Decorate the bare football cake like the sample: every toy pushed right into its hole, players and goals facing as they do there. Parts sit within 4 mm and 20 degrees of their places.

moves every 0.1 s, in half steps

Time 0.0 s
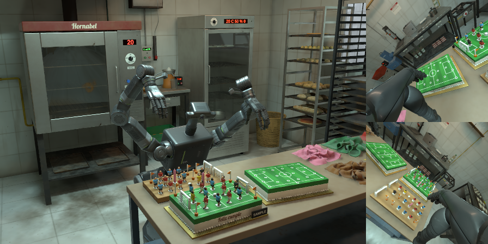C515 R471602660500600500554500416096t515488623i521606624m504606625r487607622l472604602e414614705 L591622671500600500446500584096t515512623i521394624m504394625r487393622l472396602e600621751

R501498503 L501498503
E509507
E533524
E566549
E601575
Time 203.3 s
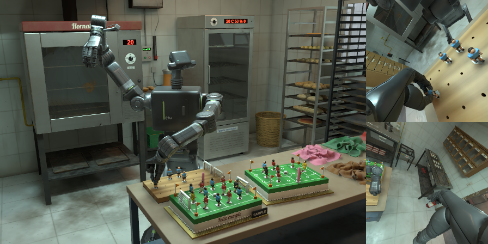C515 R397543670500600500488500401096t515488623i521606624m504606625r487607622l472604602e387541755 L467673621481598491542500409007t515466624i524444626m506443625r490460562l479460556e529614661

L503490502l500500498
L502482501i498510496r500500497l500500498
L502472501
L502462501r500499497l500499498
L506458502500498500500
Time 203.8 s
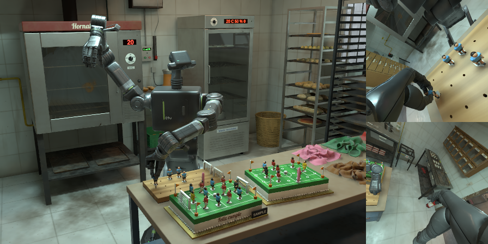C515 R397543670500600500488500401096t515488623i521606624m504606625r487607622l472604602e387541755 L467667621481598491542500409007t515466624i524445626m506443625r490459558l479460553e530612661

L518458502500490500500
L535460502500476500500t503482494r500499498l500499498e580466490
L561462503500456500500
L583466503500440500500
L599468505499430502500
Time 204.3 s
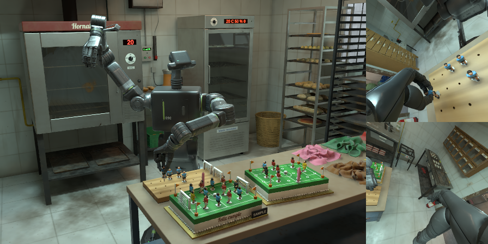C515 R397543670500600500488500401096t515488623i521606624m504606625r487607622l472604602e387541755 L479659621486598485568499427007t515466624i524445626m506443625r490458556l478458551e552605659

L603470505501426503500e662460536
L602470507501424503500
L600472506502422501500
L600476506502422501500
L601476504502424501500e599452568
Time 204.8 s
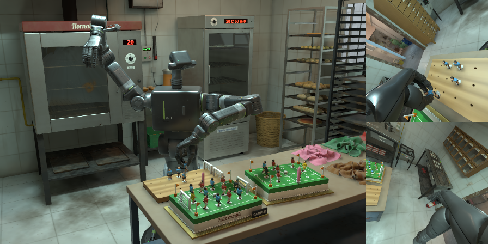C515 R397542670500600500488500401096t515488623i521606624m504606625r487607622l472604602e387541755 L504653622496598479598500483007t515466624i524445626m506443625r490458556l478458551e586595670

L601478504500424500500e587450572
L603478503501424498500e573454570
L601478502501424498500e565458571
L601480502503424499500e557474566
L602482500500422500500e555492565
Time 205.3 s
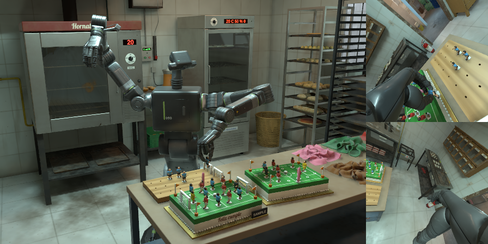C515 R397542670500600500488500401096t515488623i521606624m504606625r487607622l472604602e387541755 L529648622509598482590500544007t515466624i524445626m506443625r490458556l478458551e604585687

L603482498500420500500e549512556
L603484498501420498500e544520549
L604482497501420498500
L603484498501422498500
L602484497500422500500
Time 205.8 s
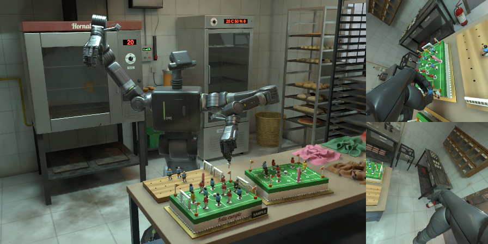C515 R397542670500600500488500401096t515488623i521606624m504606625r487607622l472604602e387541755 L555644622519598491544500590007t515466624i524445626m506443625r490458556l478458551e615589699

L603486498500422500500
L604488497501422498500e511498520
L606488498501422498500
L604490497501422498500
L604492497501422498500e503512499
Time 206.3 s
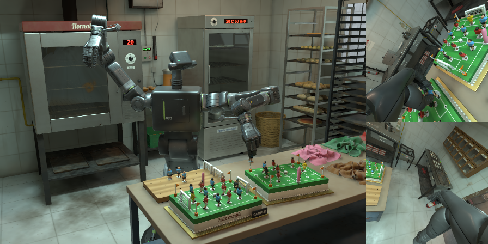C515 R397542670500600500488500401096t515488623i521606624m504606625r487607622l472604602e387541755 L580642622520598503481500598007t515466624i524445626m506443625r490458556l478458551e618590705

L604494497503422499500
L606494498503422499500
L606496498503422499500
L607498501501422498500
L607502501501422498500e488494479
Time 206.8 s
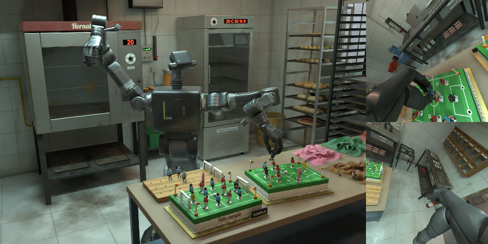C515 R397542670500600500488500401096t515488623i521606624m504606625r487607622l472604602e387541755 L606641622513598515426499567007t515466624i524445626m506443625r490458556l478458551e617592703

L607504501501424498500e484490474
L605508499501424498500
L607510501501422498500
L605516502501422498500
L601518502501426498500
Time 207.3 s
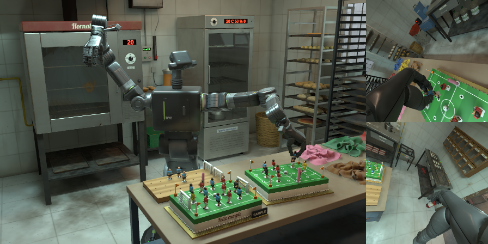C515 R397542670500600500488500401096t515488623i521606624m504606625r487607622l472604602e387541755 L631644623501598521400499508007t515466624i524445626m506443625r490458556l478458551e612591695

L597522501500430500500
L582524501498442499500
L562528502499456497500
L538528502499472497500
L516526501t504482493i497510496r499499500
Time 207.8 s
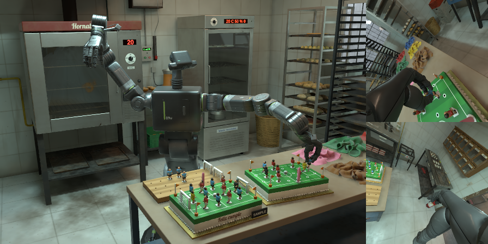C515 R397542670500600500488500401096t515488623i521606624m504606625r487607622l472604602e387541755 L647650623493598520405499470007t515466624i524445626m506443625r490458556l478458551e602598682

L503518502
L499512502
L499504502
hold
L497498501
hold
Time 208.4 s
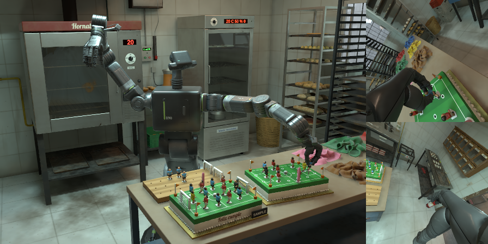C515 R397542670500600500488500401096t515488623i521606624m504606625r487607622l472604602e387541755 L647654623493598520405499469007t516466624i523444626m506444625r490457556l478458551e602599681

hold
hold
hold
L494496501
Lt502483494
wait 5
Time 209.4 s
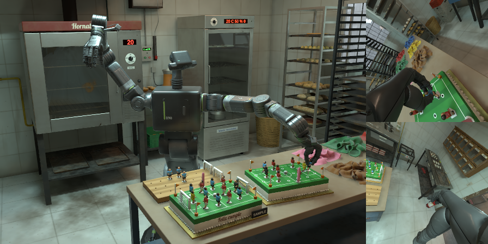C515 R397542670500600500488500401096t515488623i521606624m504606625r487607622l472604602e387541755 L647654623493598519405499469007t516466624i523444626m506444625r490457556l478458551e602599681

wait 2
L494504498501504498500
L489510498501508496500e506496502
L493514500e507496505
L498510506
L502510508501500498500
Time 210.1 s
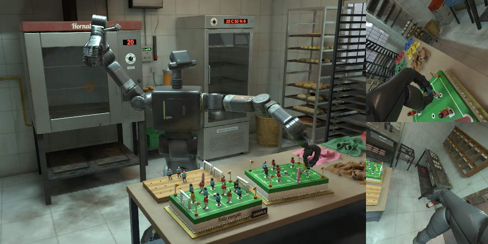C515 R397542670500600500488500401096t515488623i521606624m504606625r487607622l472604602e387541755 L646656623496598520404501472007t516466624i523444626m506444625r490457556l478458551e603599682

L500508507
L499512504
L499514502
L498516499
L498516499
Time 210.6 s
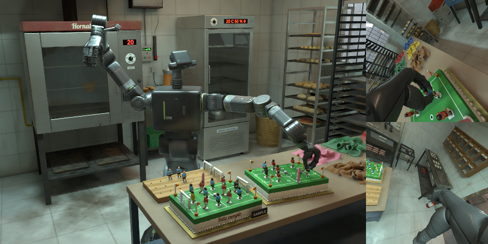C515 R397542670500600500488500401096t515488623i521606624m504606625r487607622l472604602e387541755 L646660624496598521404502473007t516466624i523444626m506444625r490457556l478458551e604600683

L497514501
L497510501t501483494
hold
hold
hold
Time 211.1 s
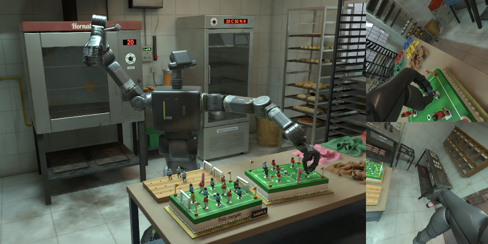C515 R397542670500600500488500401096t515488623i521606624m504606625r487607622l472604602e387541755 L646662623496598521404502473007t515466624i523444626m506444625r490457556l478458551e603602682

Lt501491497i499505498m500504498
L499494502t501500500i500501500m500501500
Lt500501500i500499500m500499500
Lt500501500i500498500m500498500
Lt500501500i500498500m500497500
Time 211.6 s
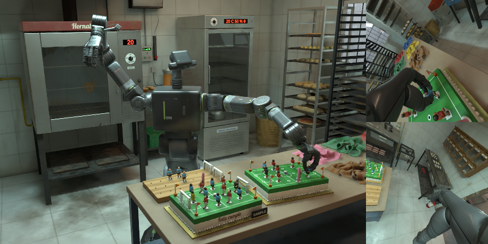C515 R397542670500600500488500401096t515488623i521606624m504606625r487607622l472604602e387541755 L646662623496598521404502473011t515468624i523442626m506442626r490457556l478458551e604601682

Lt500502500i500497500m500497500
L497492501t500508500i500490500m500491500r500500503l500501503
L497486501t500513500i500485500m500486500r500501504
L497480501t500517500i500483500m500483500r501503505l501502506
L497478501t500518500i500482499m500482499r500502505
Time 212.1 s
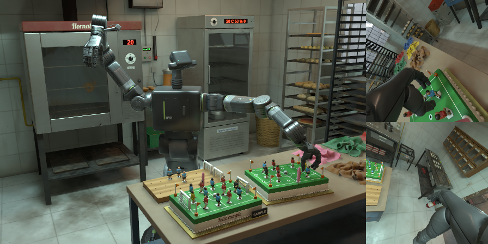C515 R397542670500600500488500401096t515488623i521606624m504606625r487607622l472604602e387541755 L646660623496598521404502473038t515480624i523427626m506427626r490459560l478460554e604601683

L488476504500504500500t500518500i500483499m500482499r500500504l500500503
L472476505500510500500t500518500i500482500m500482500r500499503l500500502
L446476511499520502500t500514500i500487500m500486500r500500502
L418476516499530502500t500508500i500492500r500500502l501500501e540474552
L391478524497540501500t500502500l501500501e542476558
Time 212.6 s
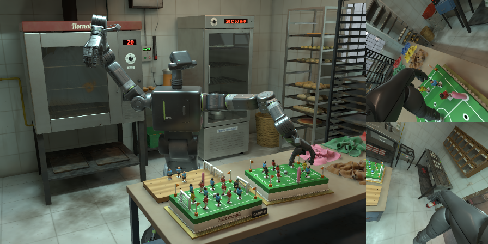C515 R397542670500600500488500401096t515488623i521606624m504606625r487607622l472604602e387541755 L635655625499598520401502487087t515505624i523403626m506403625r490459565l479461559e609596690

L371480528497546501500i500498500r500500501e534482550
L359484529499550502500e524488539
L357488528499552502500e515492525
L360490527499552502500e506494512
L361494528501552503500e499490502
